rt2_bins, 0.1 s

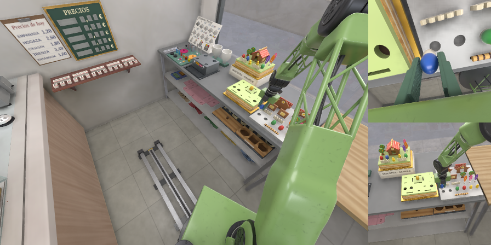R 870 65 56, 0 0 -100, -44 -90 0, 28. Camera 6 230 761, 54 29 -79, 47 -88 0

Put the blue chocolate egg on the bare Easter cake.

0 137 140 136 128 128 128 190
